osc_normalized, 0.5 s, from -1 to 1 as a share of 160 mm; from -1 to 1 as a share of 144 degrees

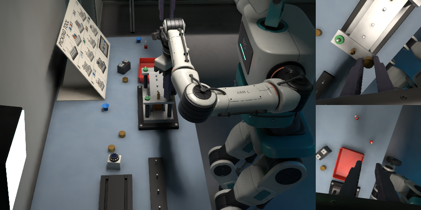R 400 -360 228, 0 0 -100, -98 -20 0, 32. L 392 54 145, 0 0 -100, -66 -75 0, 24. Base. Camera 453 1086 981, -1 -76 -65, -100 0 2

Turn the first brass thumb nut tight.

[0.000, 0.000, 0.000, 0.000, 0.000, 0.000, 0.51, 0.000, 0.000, 0.000, -0.001, 0.000, -0.139, 0.47, 0.000, 0.000, 0.000]
